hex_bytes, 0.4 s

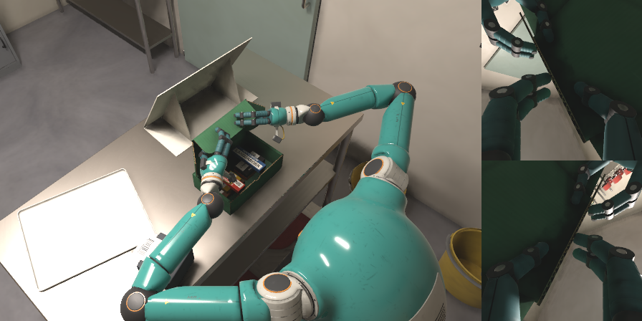R -5 943 892, -100 -1 -9, 7 -71 -70, 32, tips 0 -27 146, 12 22 147, -12 23 147. L -76 941 815, 2 -2 100, -70 71 3, 31, tips 0 26 146, 12 -22 146, -12 -23 147. Base. Camera 1158, 0 79 61, 100 0 0

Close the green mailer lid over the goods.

7B98CC7E19A4902DCECBC8008277FE8008008008008008007BC73A7E8663910238C328007DD7F78007E6808800800800800800800
